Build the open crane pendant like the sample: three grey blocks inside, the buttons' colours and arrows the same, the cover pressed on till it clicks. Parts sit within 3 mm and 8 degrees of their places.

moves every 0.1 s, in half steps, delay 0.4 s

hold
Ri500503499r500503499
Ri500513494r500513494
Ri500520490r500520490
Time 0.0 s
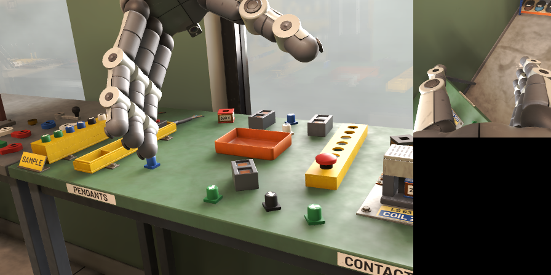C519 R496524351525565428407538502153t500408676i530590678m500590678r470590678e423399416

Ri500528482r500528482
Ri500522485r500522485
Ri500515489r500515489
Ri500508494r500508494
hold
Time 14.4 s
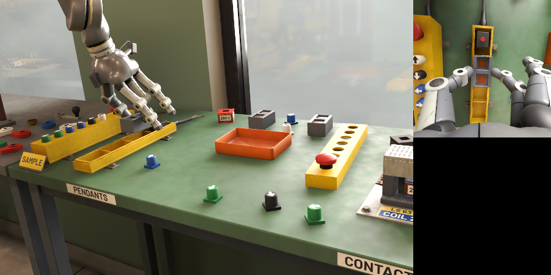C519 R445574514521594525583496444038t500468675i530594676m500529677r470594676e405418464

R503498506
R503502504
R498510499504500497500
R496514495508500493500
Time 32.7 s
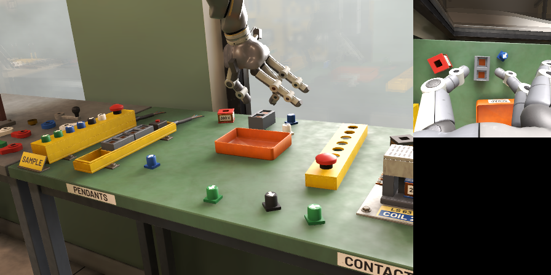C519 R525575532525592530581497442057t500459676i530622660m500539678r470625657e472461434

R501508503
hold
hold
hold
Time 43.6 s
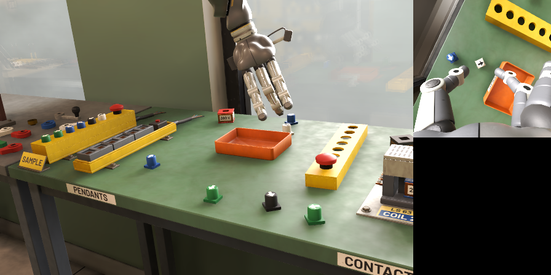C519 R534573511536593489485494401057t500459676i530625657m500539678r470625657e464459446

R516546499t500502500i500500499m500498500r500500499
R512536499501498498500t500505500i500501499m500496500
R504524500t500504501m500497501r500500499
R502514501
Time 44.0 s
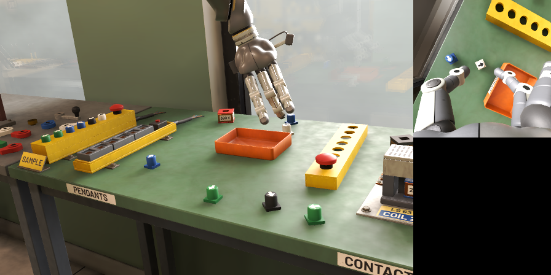C519 R536577511536593489485494401050t500462676i530625657m500535678r470625657e465463446

R502506501t500504499i500499501m500494498r500504497
Rt500512496i500493506m500482494r500501499
R500500500t500501500i500500501m500499500r500505496
Rt500499501m500504502
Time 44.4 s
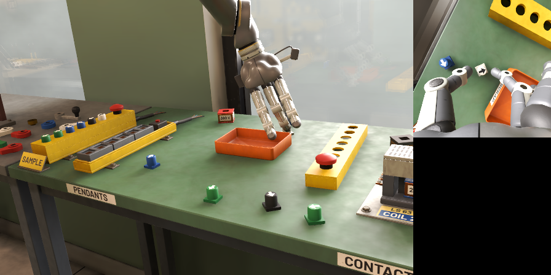C519 R538585511537593490486494401038t500468676i530625656m500529678r470620661e465470447

hold
Rt500502501m500498501
Rt500504500m500496500
Rt500505500m500495500
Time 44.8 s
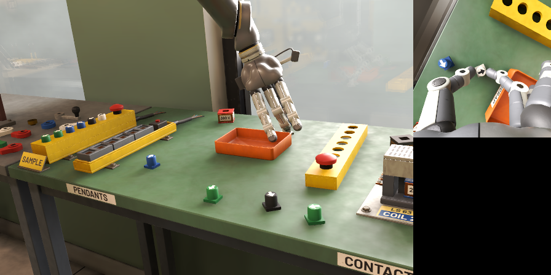C519 R538586511537592490486495401020t500475674i530622659m500518675r470622660e465471448

Rt500505500m500495500
Rt500505500m500495500
Rt500505500
Rt500502499m500496498
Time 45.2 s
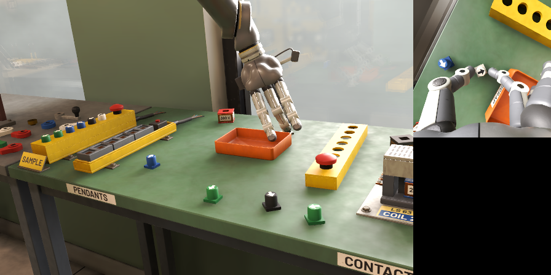C519 R538586511537592490486495401026t500473676i530624657m500523678r470624657e465471448

Rt500507497i500495505m500488495r500496503
Rt500512495i500493506m500480491r500493506
Rt500513494i500493506m500479491r500493506
R500496500t500514495i500490508r500492506
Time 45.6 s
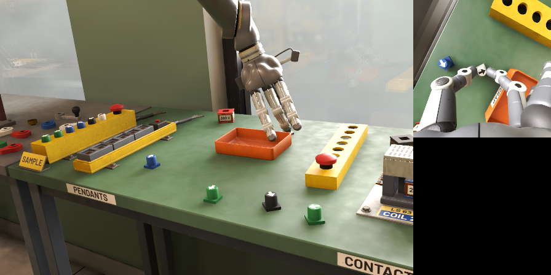C519 R538586511537592490486495401019t500478676i530624657m500519678r470624657e465471448

R498478499t500513495i500493505r500492506
R496456500500498500500i500495503r500492506
R479448500500490500500i500497502r500492505
R462456500500480500500r500492505
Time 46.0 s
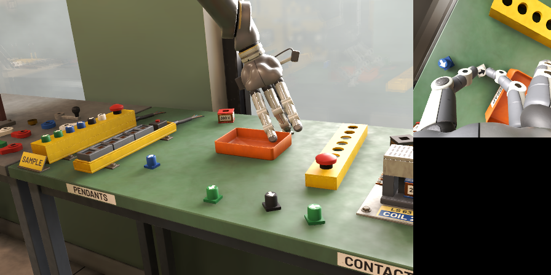C519 R538586511537592490486495401016t500479675i530617664m500518677r470619662e465471448

R453468503500472500500r500493504
R452480502499466502500r500492504
R452488502499464502500
R453490503499464502500r500494503
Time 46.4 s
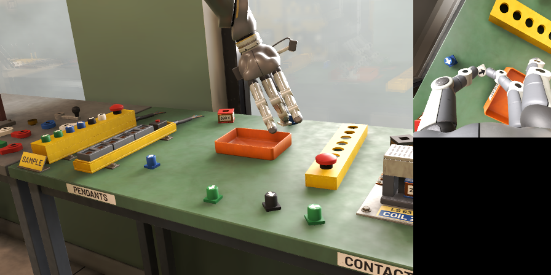C519 R536578511537592491490495401016t500479675i530605672m500518677r470610669e465463446

R451490503500464500500r500494503
R451492503500464500500
R452494502499464502500
R452494502501462503500
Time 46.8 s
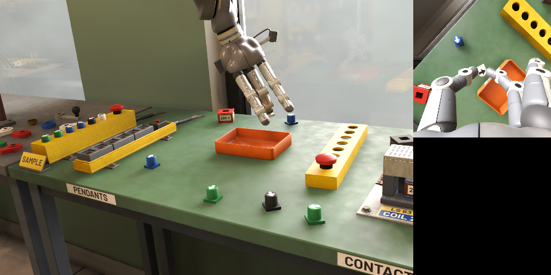C519 R524573512538592502518494402016t500479675i530605672m500518677r470600674e464447439

R451496503501462503500
R452496502500464500500
R451496503500464500500
R452496504500464500500
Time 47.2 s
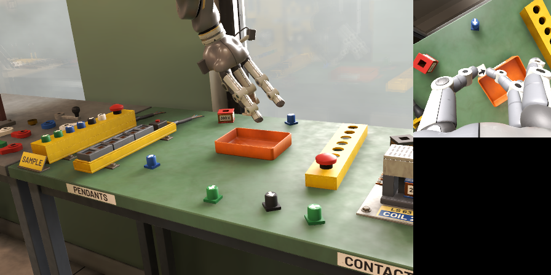C519 R515571513537592511542494410016t500479675i530605672m500518677r470595676e464441436

R453496503499464502500
R452498502501464503500
R452498502502464501500
R451498503500464500500
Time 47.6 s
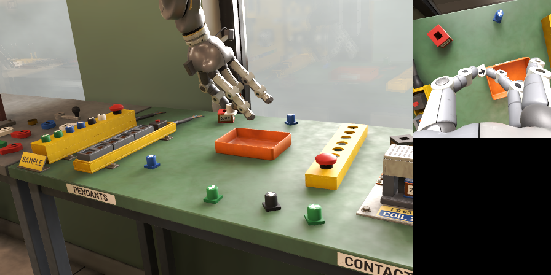C519 R503570514532592521567494426016t500479675i530606672m500518677r470595676e464436431

R452498504499464502500
R452498504499462502500
R453498503500462500500
R453498503502464501500e519514472
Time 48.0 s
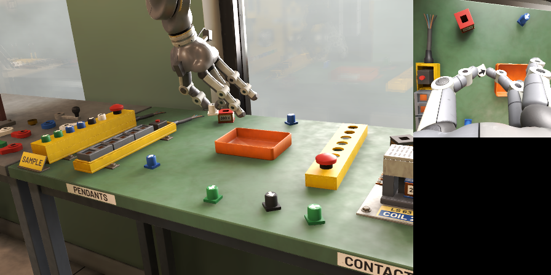C519 R492570514525592530585494447016t500479675i530606672m500518677r470595676e465434427

R451498503501464503500
R452498504499464502500
R452498504500464500500
R451500503500462500500
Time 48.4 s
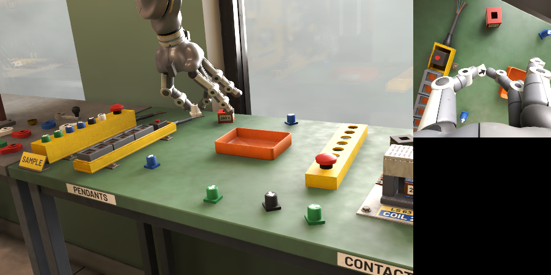C519 R481569515515592535596494474016t500479675i530606672m500518677r470595676e467434423

R452500504499462502500
R452498504501464503500
R452498504502464501500
R451498503500464500500
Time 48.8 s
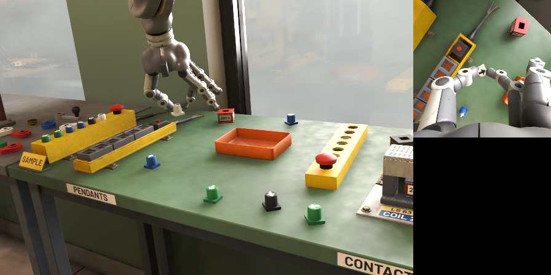C519 R470568516505592538600494502016t500479675i530606672m500518677r470595676e471438418

R450498505499468502500
R454502505499474502500
R469508504500486500500
R483514502
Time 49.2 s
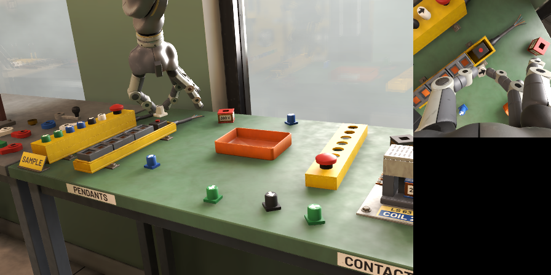C519 R459568517493592538595494531016t500479675i530606672m500518677r470595676e475444414

R491512500
R496508500
R498504499
hold
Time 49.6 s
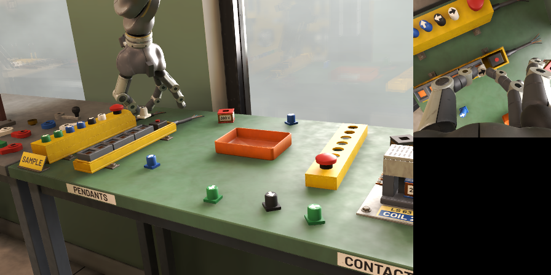C519 R450569518486592535587494548016t500479675i530606672m500518677r470595676e477449414

R500500500
hold
hold
R499506502500504500500
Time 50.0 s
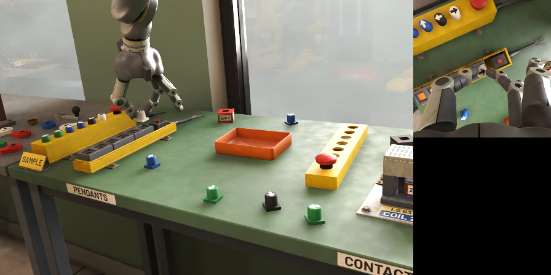C519 R448571518486592536587494548016t500479675i530606672m500518677r470595676e476449416

R499510502500508500500
R499514502500506500500
R500518500500504500500
R501516498
R500510500
R500508500
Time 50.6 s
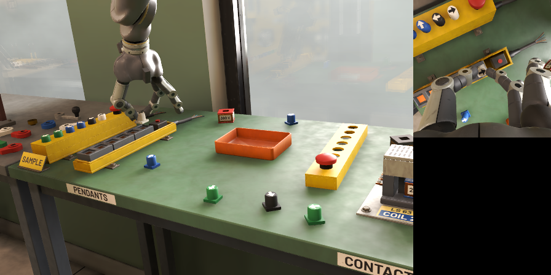C519 R448572519487592536589495546016t500479675i530606672m500518677r470595676e476449417

R500508500
hold
hold
hold
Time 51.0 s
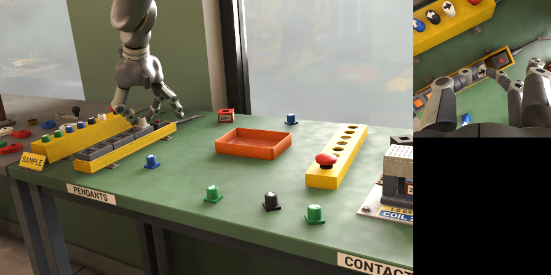C519 R448575519488592536590495544016t500479675i530606672m500518677r470595676e476450419

Rt500506498i500501499m500489497
Rt500499500i500501500m500499500
Rt500498500m500501500
Rt500497500i500502499m500503500
Rt500497500m500504500
Rt500494500i500506496m500506500r500508496
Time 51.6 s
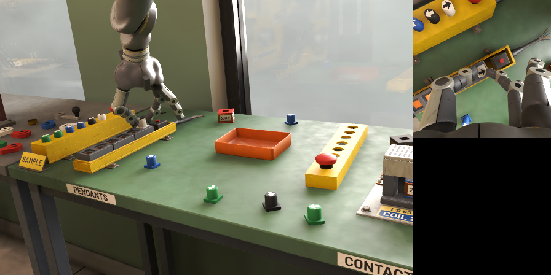C519 R448576519488592536590495544016t500479675i530604673m500518677r470595676e476451419

Ri500511492m500506500r500517491
Ri500509493r500519489
Ri500510493r500516489
Ri500510492r500512491
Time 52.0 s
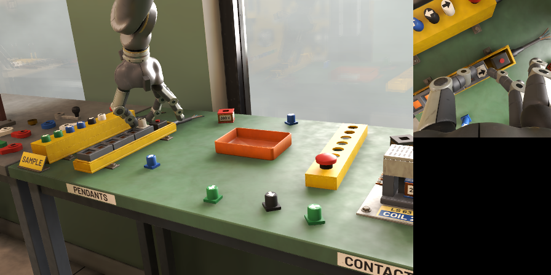C519 R448576519488592536590495544025t500475675i530607671m500522678r470596676e476451419

Rr500511491
R500498500i500506495
Rr500505496
R500498500
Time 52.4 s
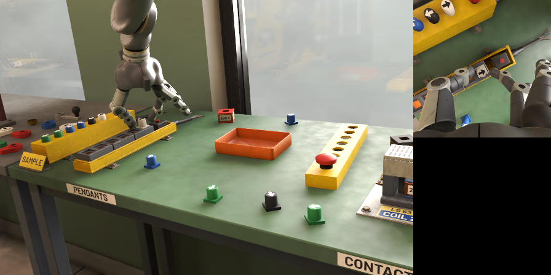C519 R448576519488592536590495544032t500471675i530617663m500527678r470614665e476451419

R500486500
R503464499
R527456501500506500500
R563464504502514501500
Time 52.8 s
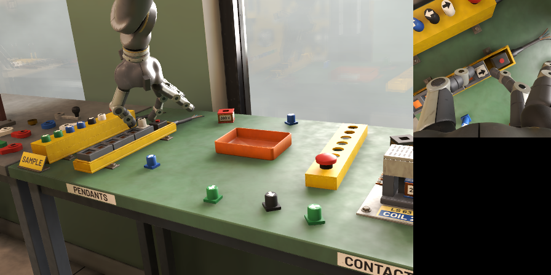C519 R448576519488592536590495544033t500471675i530624657m500527678r470624657e476451419

R591478507504522502500
R604488509505530503500
R606492509505534503500
R605496508506534501500
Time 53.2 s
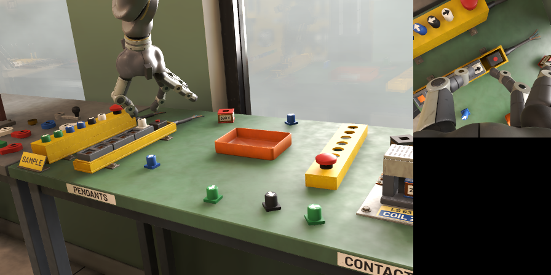C519 R452569519489592537591494541033t500471675i530624657m500527678r470625657e475447416

R605498506505534498500
R607498507505536498500
R605498510507534499500
R605500510505534498500
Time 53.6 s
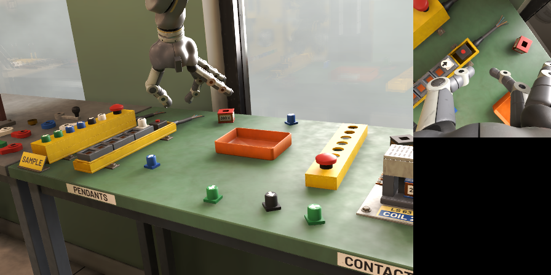C519 R479566521498591542599495515033t500471675i530624657m500527678r470625657e478449410

R606502509505536498500
R605502508506536497500
R605504508506534497500
R604506509506534497500
